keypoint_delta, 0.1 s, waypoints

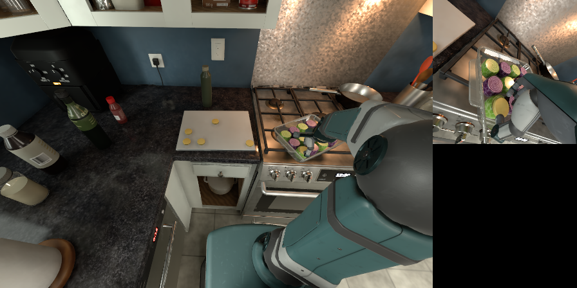R 373 532 415, 4 99 -13, 37 10 92, 29, tips 15 16 107, 16 77 108, 6 44 67. Base. Head 0 50. Camera 1539, 0 77 64, 100 0 0

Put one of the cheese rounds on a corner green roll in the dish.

R484465509498500498502500506t500498501i499502501m500500505 B500500500
